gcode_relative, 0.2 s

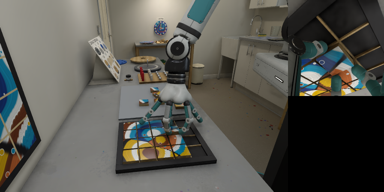R 480 237 34, 1 23 -97, -33 92 21, 52, tips 0 -34 147, 109 -35 133, 19 28 147, -19 28 147, -103 -34 138. Camera 451 714 364, 23 -88 -41, -97 -24 -4

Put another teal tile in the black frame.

G91 G1 X0.0 Y0.1 Z0.0 A0.0 B0.0 C0.0 S56.0
